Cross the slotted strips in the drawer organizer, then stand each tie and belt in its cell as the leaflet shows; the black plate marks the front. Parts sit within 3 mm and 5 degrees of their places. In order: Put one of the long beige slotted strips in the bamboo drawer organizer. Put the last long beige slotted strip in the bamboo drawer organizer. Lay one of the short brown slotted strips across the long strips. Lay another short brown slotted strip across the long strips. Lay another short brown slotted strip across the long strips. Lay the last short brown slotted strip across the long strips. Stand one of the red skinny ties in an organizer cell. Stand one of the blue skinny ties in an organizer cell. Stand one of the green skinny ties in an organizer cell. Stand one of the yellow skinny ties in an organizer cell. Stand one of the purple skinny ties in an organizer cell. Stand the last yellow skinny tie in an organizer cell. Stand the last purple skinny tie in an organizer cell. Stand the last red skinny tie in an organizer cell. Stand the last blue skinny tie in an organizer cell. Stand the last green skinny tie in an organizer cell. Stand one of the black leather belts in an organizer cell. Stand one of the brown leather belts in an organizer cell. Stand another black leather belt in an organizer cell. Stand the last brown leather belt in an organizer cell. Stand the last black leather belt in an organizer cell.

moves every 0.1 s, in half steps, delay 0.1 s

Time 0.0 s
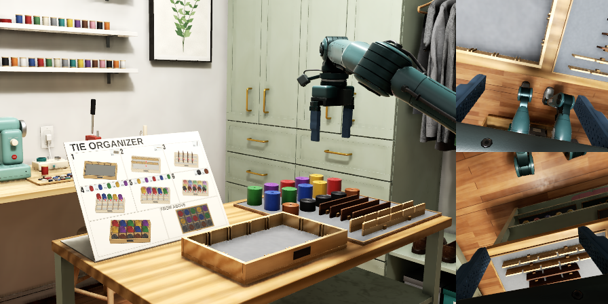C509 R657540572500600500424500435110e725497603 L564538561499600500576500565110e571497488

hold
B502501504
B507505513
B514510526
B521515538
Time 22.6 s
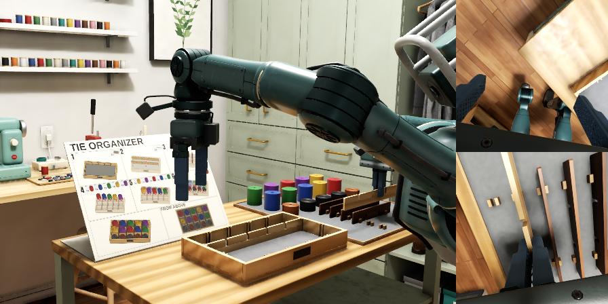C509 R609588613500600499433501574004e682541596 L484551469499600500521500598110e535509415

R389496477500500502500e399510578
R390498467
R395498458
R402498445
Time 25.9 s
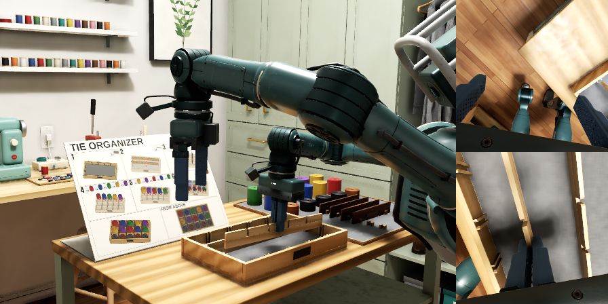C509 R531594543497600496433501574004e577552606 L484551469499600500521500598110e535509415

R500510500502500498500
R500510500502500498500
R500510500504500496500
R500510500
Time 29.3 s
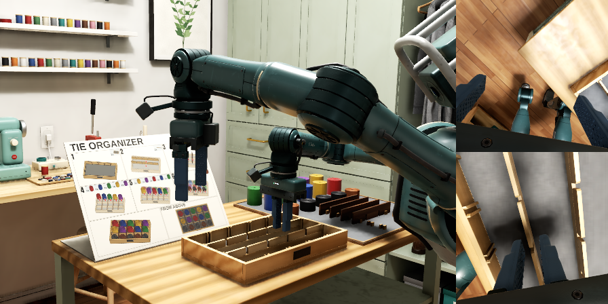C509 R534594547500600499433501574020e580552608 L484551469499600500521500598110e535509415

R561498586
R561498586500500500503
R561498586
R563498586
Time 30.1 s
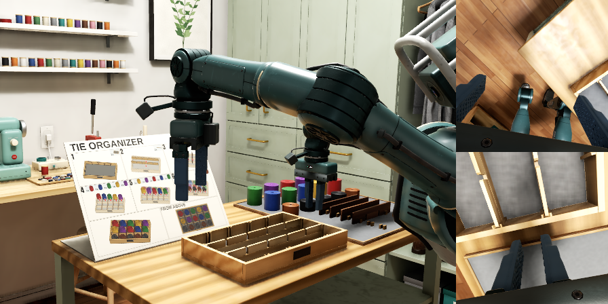C509 R561591586500600499433501574023e627549622 L484551469499600500521500598110e535509415

R578496573
R581498568e603486468
R585498562e599492460
R588498558e598492452
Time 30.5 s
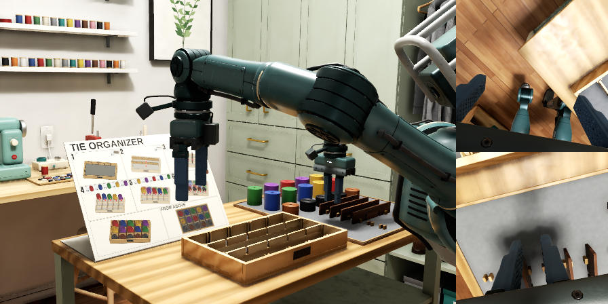C509 R577590603500600499433501574023e651545617 L484551469499600500521500598110e535509415

R592498553e591494447
R594498551e581500444
R591498549
R583502544
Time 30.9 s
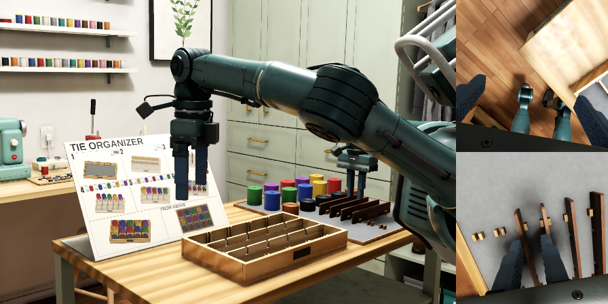C509 R597589615500600499433501574023e671544605 L484551469499600500521500598110e535509415

R557514528
R530524515
R511522507
R502514502
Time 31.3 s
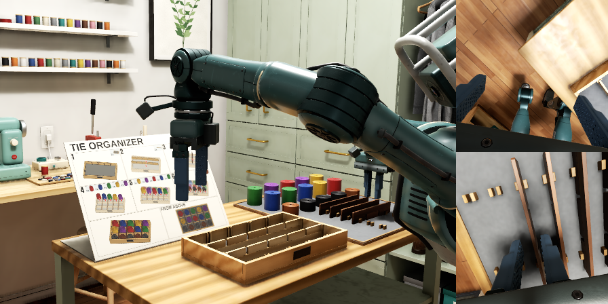C509 R610592622500600499433501574023e681544597 L484551469499600500521500598110e535509415

hold
hold
R500500500
hold
R500504500
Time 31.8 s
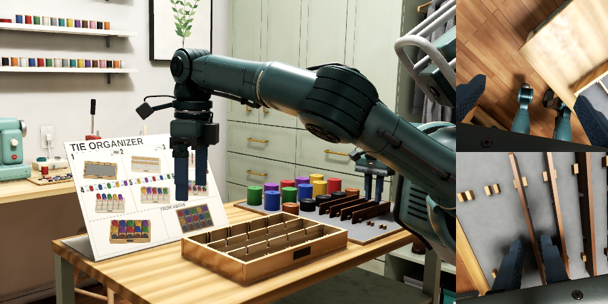C509 R610594622500600499433501574023e681544597 L484551469499600500521500598110e535509415

R500516500
R498528500
R498534498
R500532498
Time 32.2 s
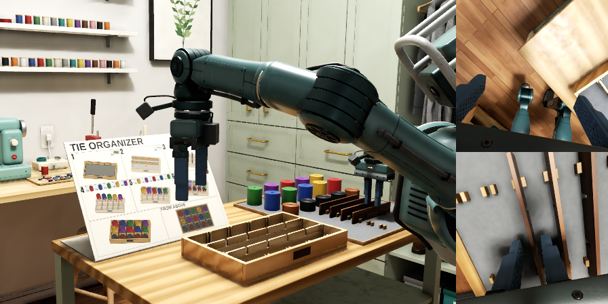C509 R610598622500600499433501574023e681544597 L484551469499600500521500598110e535509415

R500528500e502508500
R500524500
R500514500
hold
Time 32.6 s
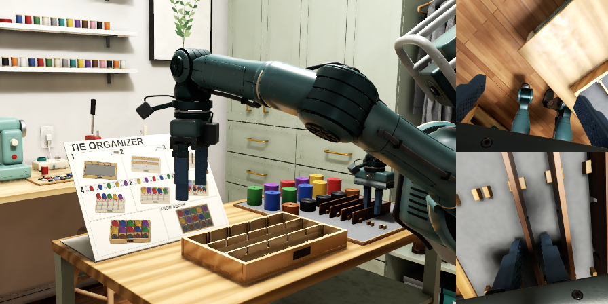C509 R610604622500600499433501574023e681544597 L484551469499600500521500598110e535509415

hold
R500500502500500500477
hold
R500500500
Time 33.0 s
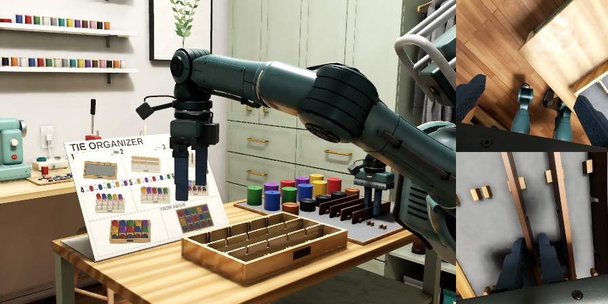C509 R610604622500600499433501574013e681544597 L484551469499600500521500598110e535509415

hold
hold
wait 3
R500476500
R498450498
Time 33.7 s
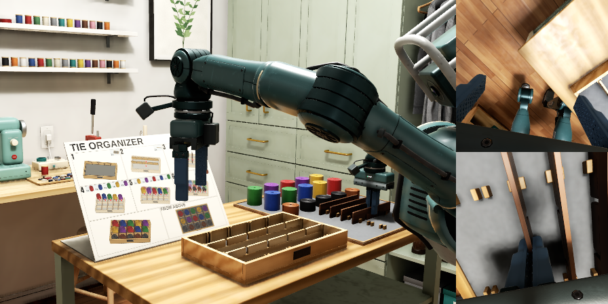C509 R610604622500600499433501574004e681544597 L484551469499600500521500598110e535509415

R487428493500504500500
R473420487500510500500e478500522
R443444472500520500500e456504543
R415478458500530500500
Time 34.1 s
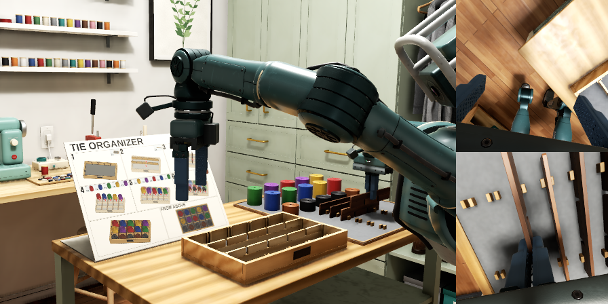C509 R607590620500600500435500576004e679544599 L484551469499600500521500598110e535509415

R401496452500534502500
R399500450498536502500
R402498445500536502500
R404498443500536502500
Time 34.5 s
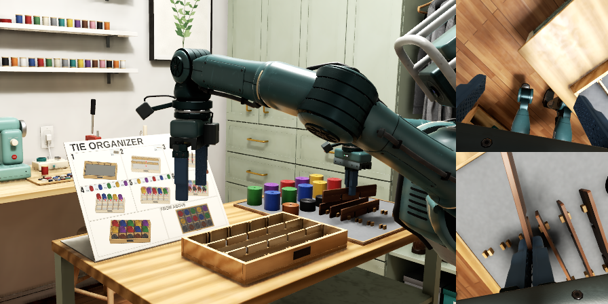C509 R588587610500600499456500590004e662543611 L484551469499600500521500598110e535509415

R407498439500536504500
R411498434500536502500
R414498428500536502500
R418498426500538502500
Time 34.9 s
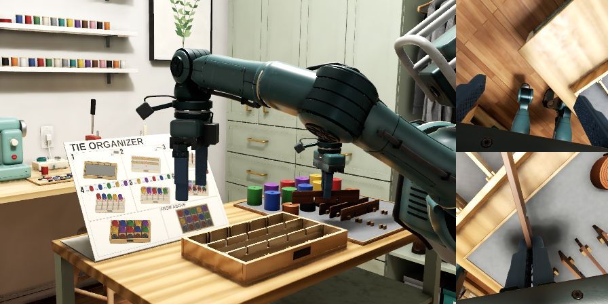C509 R568587597499600500481500598004e639546620 L484551469499600500521500598110e535509415

R422498423500538504500
R422498423500538504500e381508492
R422498421500536502500
R422498421500536502500
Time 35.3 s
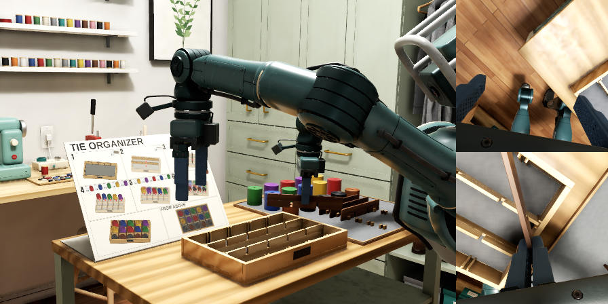C509 R550587580497600501509499600004e612550621 L484551469499600500521500598110e535509415

R422498421498538502500
R424498421498538502500
R424500421500538502500e403482451
R424498421500538504500e410472441
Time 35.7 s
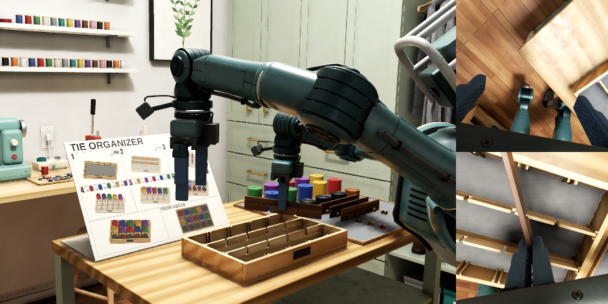C509 R534586562497600501536500593004e587551613 L484551469499600500521500598110e535509415

R422496421500536504500e415482436
R422498421500536504500e418490428
R424500423500536502500
R429502429500534502500
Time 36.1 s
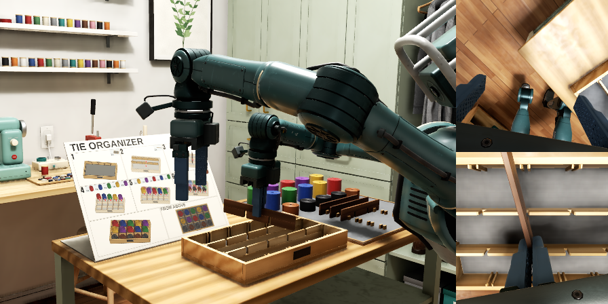C509 R517586545496600503560500580004e568546598 L484551469499600500521500598110e535509415

R446510447498524502500
R471522471498512502500
R487524489500506502500
R496518498
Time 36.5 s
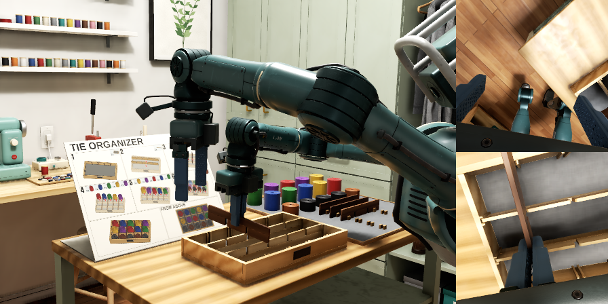C509 R506588533497600504574500568004e558547586 L484551469499600500521500598110e535509415

hold
hold
R500500500
hold
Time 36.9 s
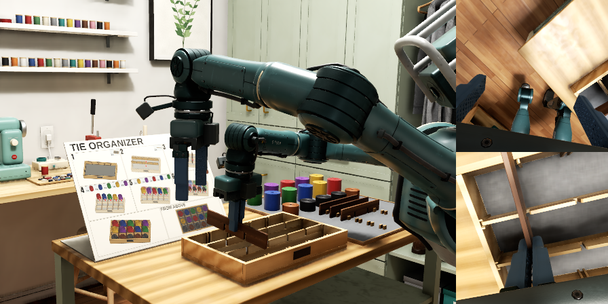C509 R505591533496600504574500567004e558548585 L484551469499600500521500598110e535509415

hold
R502502498
R504506498
R504510498
R500510500
R498510500
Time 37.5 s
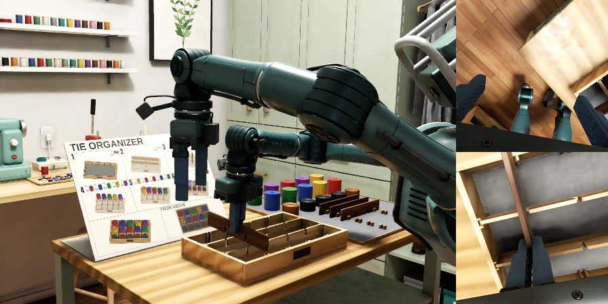C509 R506592532496600504574500567004e558548586 L484551469499600500521500598110e535509415

R500512500
R502510500
R502508500
R502508498
